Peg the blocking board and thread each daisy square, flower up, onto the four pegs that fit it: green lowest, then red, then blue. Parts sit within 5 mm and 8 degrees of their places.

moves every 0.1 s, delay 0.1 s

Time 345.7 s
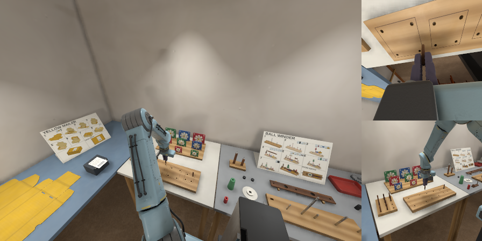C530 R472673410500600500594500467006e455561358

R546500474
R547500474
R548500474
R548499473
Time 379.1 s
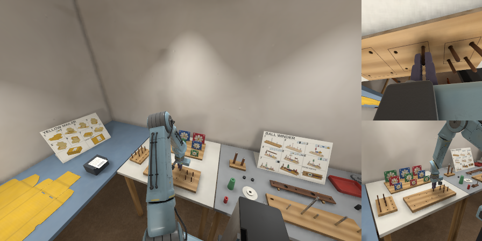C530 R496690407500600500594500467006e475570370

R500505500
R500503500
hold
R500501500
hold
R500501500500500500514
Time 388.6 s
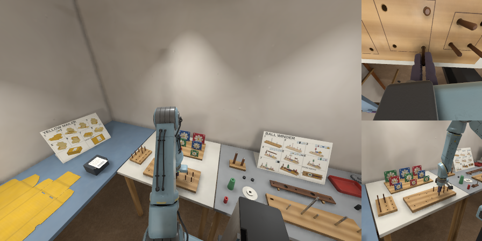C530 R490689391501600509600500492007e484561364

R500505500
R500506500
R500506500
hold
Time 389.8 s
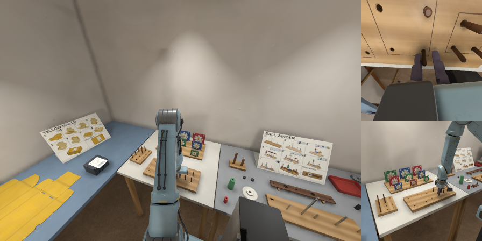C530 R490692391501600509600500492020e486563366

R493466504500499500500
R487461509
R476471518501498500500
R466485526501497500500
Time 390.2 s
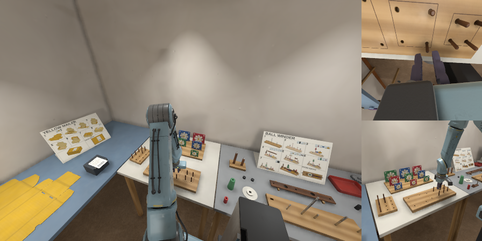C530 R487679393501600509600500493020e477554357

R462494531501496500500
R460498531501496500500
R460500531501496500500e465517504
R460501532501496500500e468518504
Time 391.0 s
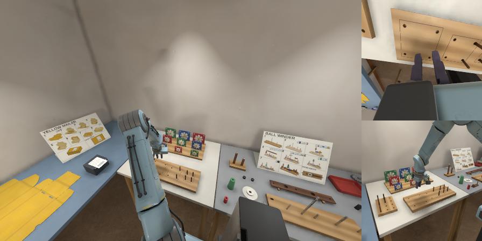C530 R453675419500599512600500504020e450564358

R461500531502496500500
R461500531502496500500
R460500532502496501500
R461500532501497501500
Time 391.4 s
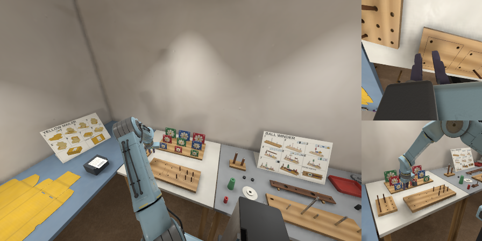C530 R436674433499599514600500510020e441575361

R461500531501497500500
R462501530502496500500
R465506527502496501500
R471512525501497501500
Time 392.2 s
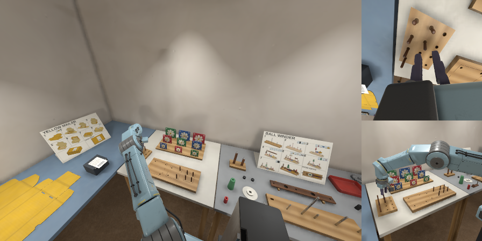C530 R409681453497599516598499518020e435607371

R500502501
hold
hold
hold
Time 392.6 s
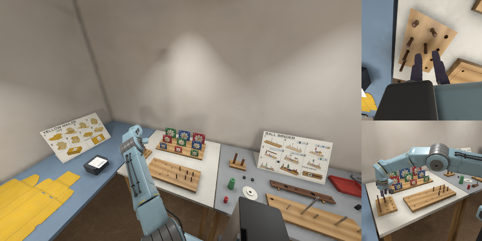C530 R409683454497599517598500519020e435609372

hold
R500506499
R501512499
R501517500
R502519501
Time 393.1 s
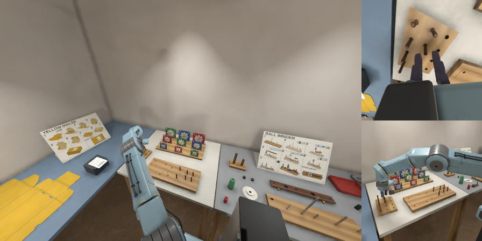C530 R409686453497599517598500518020e435610372

R502516500
R502509500
R501504500
hold
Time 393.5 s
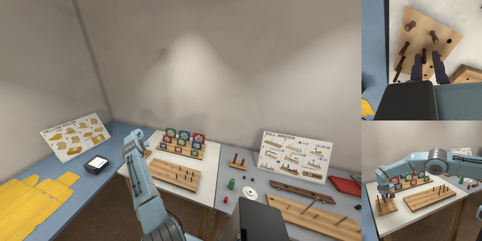C530 R410692454497599517598500518020e436614373

hold
hold
R500500500500501500480
hold
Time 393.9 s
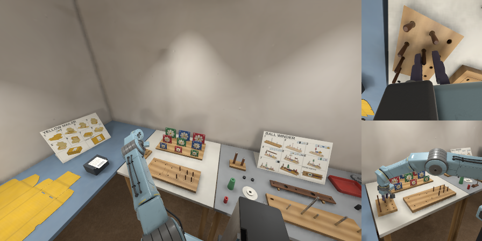C530 R410693454497599517598500518020e436614373

hold
hold
hold
hold
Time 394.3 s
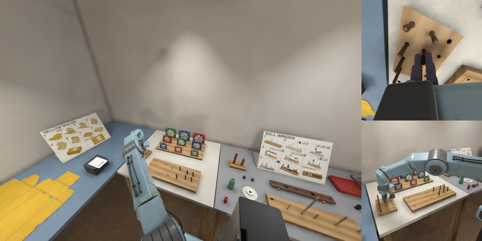C530 R410693454497599517598500518007e436614373

R500496500
R500489500
R500480500
R501473499
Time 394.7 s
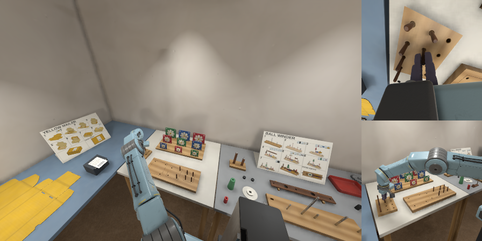C530 R410690454497599517598500518006e436612372

R507467496
R517464490
R528471484
R536484478
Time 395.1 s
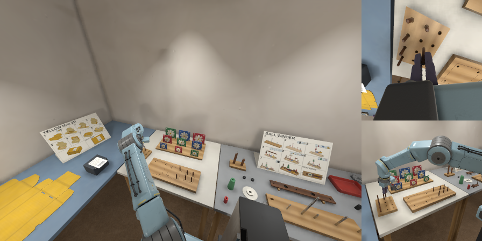C530 R414677452497598517598500518006e436598369

R541495475
R543498475e514465490
R543499474500499500500e516468491
R542500475
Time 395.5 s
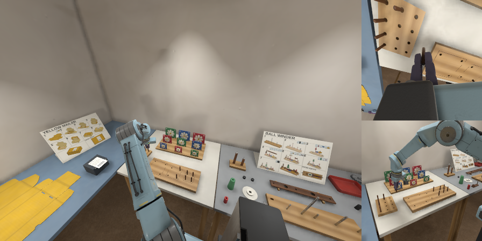C530 R431673441497598517598500517006e442579364

R543500475
R543500475
R543500474
R543500475
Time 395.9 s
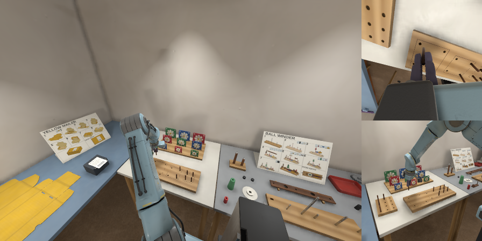C530 R450673430497598517598500518006e452568362

R543500475
R543500474
R540507476
R535518480
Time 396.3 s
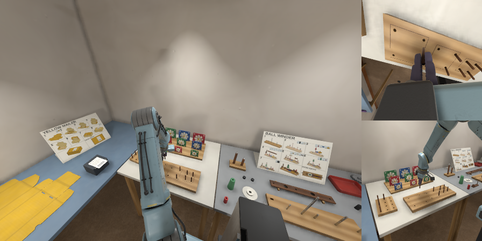C530 R469673419497598517598500518006e465559360

R523525487
R511525493
R503518498
R500509500
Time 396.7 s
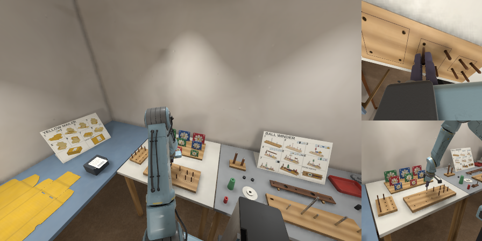C530 R479682413497598517598500518006e476561364

R500502500
hold
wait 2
R500501500
R500504500
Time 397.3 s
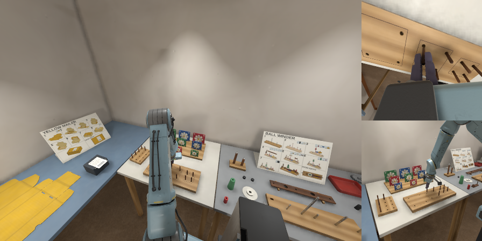C530 R479684413497598517598500518006e476563365

R500506500
R500506500
R500505500
R500505500
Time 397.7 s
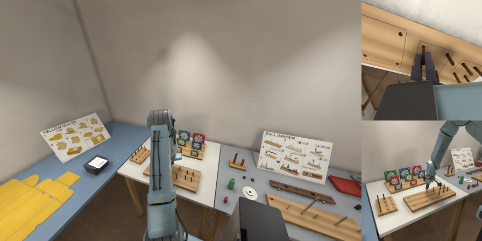C530 R480687413497598517598500518006e477564366

R500506500
R499506500
R499506500
R500506500
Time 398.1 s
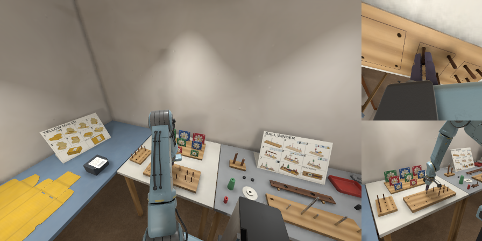C530 R479689413497598517598500518006e477566367

R501506500
R501505500
R500505500
R500505500
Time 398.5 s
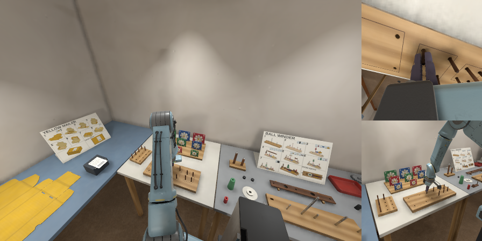C530 R480691413497598517598500518006e478568369

hold
hold
R500500499500500500513
hold
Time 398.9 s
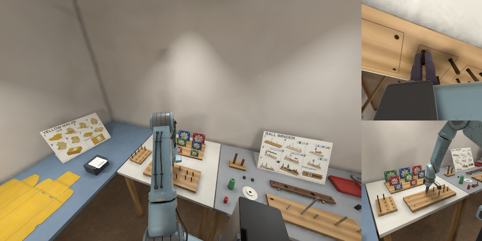C530 R479692413497598517598500518006e478569369

hold
hold
hold
R499491500
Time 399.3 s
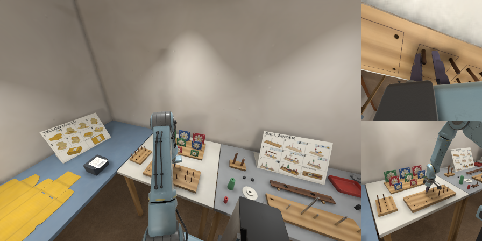C530 R480692413497598517598500518020e479568369

R497480500
R493467503
R488460508501500500500
R477468517502499500500
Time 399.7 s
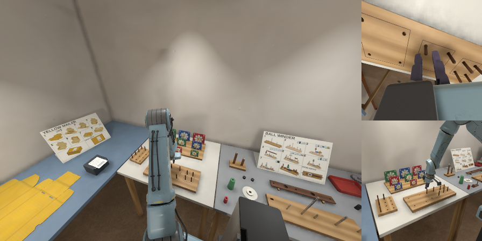C530 R477682414497598517598500518020e475563365

R466483526502499500500
R460495532502498500500
R459498532503498501500
R459499531503499501500
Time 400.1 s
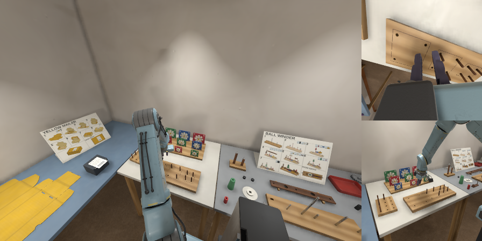C530 R463675425496598521598500520020e464562361

R459500532503499501500
R458500532504498501500
R459500532504498501500
R459500532503499501500
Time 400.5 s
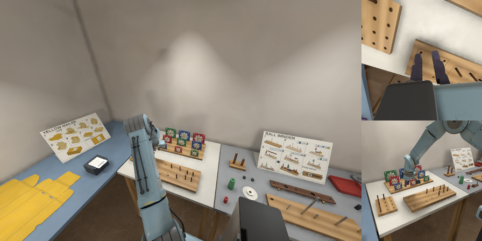C530 R444675439494597525597500523020e452571364

R459500533503499501500
R460499532504498501500
R459500532504498501500
R462505530503499501500
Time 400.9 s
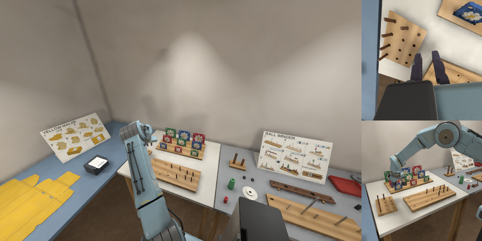C530 R426674453492595530597500525020e443584368

R465512528503499501500
R476518519
R489522509
R498516503501500500500
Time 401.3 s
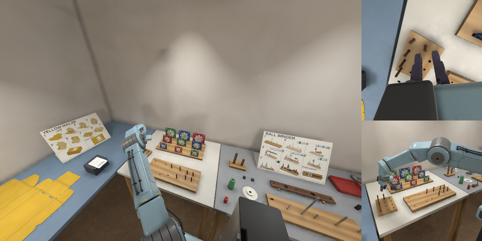C530 R413680463491594532597500526020e439603372

R500507501
hold
hold
hold
R501506499
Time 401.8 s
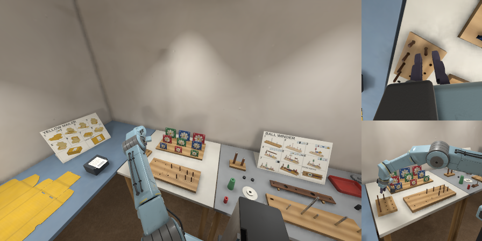C530 R413683463491594533597500526020e438607373

R501513499
R501518500
R501518501
R502515501
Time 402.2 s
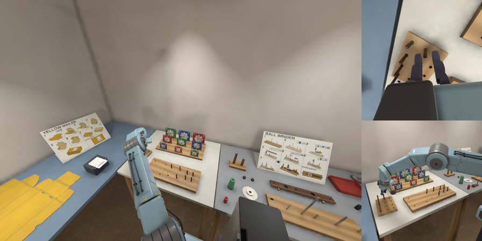C530 R413688463491594533597500526020e439610374

R502510501
R501504500
hold
R500500500
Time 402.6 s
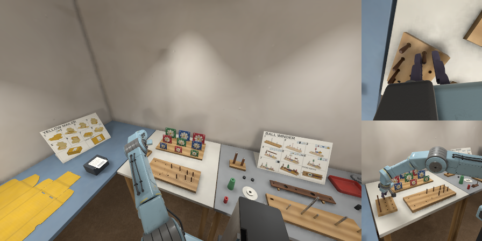C530 R414693463491594533597500526020e439613374

hold
hold
hold
R500500500500499500480
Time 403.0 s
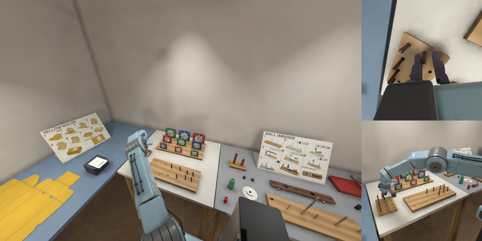C530 R414693463491594533597500526020e439613374

hold
hold
hold
hold
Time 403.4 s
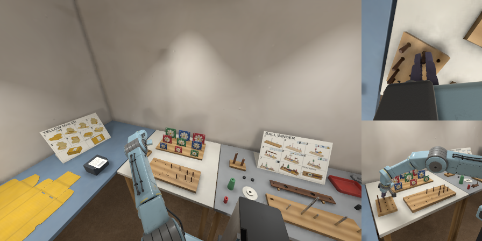C530 R414693463491594533596500527007e439613374

hold
R500499500
R500492500
R501483500
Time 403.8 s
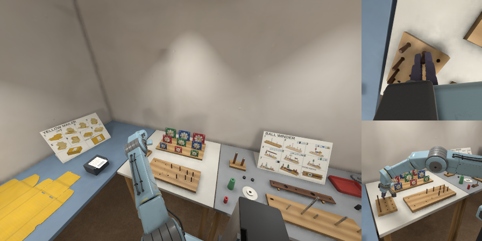C530 R414693463491594533596500527007e439613374

R501472499
R503466496e497472492
R511464487
R520468477
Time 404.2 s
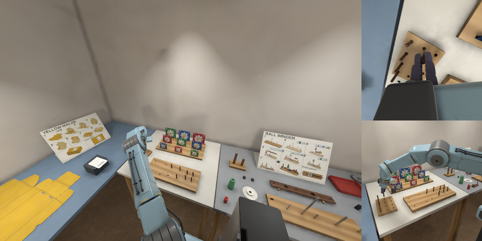C530 R415682463491594533596500527007e439604372

R528480469
R531493464
R534499461
R535499460
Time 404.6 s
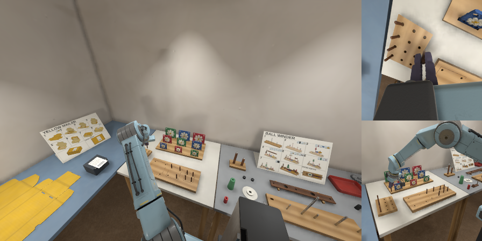C530 R426673450491594533596500527007e442581365

R535500460
R536500460
R536500460
R535501461
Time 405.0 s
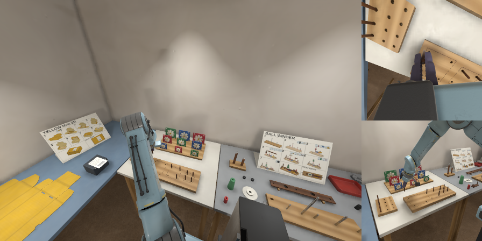C530 R442672433491594533596500527007e453565360

R535501461
R535500460
R536499460
R535500461
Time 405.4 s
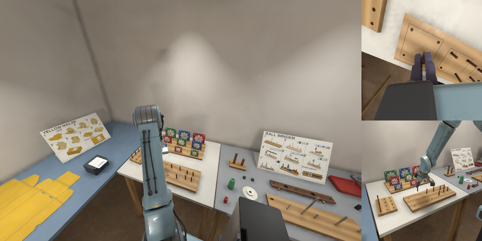C530 R457672415491594533596500527007e469555357

R533509464
R528520468500500501500
R518526480
R508526491
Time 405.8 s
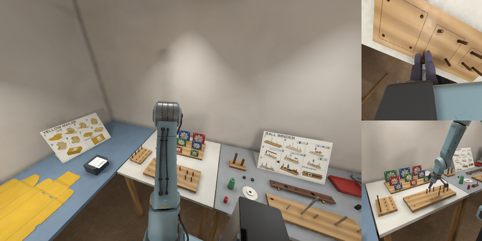C530 R471676400491594533596500527007e488552356

R501517498
R500507500
hold
R500500500
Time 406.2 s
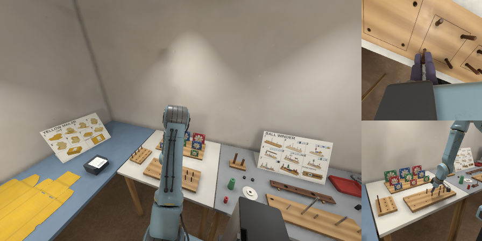C530 R473684397490594533596500527007e493558361

hold
hold
R500501500
R500503500
R500505500
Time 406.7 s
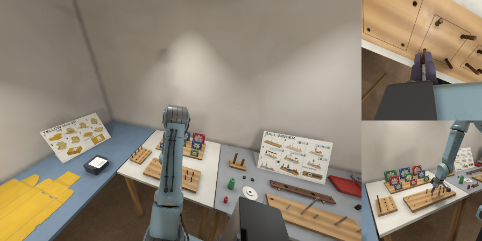C530 R473684397491594533596500527007e493558361

R500506500
R500506500
R500506500
R500506500
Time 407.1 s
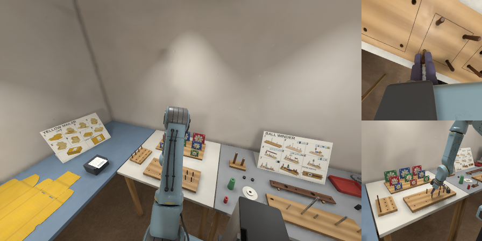C530 R474687397491594533596500527007e494560363

R500506500
R500505500
R500505500
R500506500e503506504
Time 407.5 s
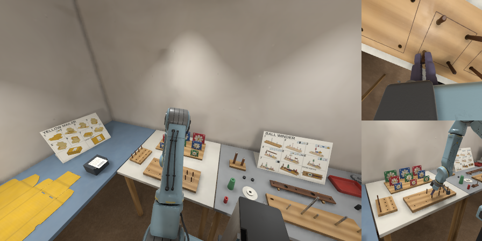C530 R474689397491594533596500527007e495562365

R500506500e503506504
R500506500e502505504
R500506500e501505504
R500504500e501504503
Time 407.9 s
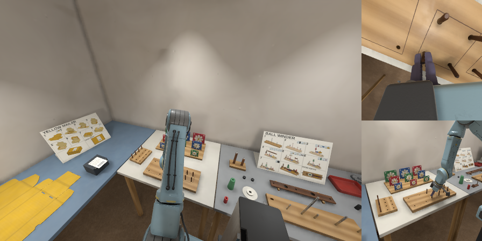C530 R473692397491594533596500527007e495565366

Re501502501
hold
hold
hold
R500501500500500500513
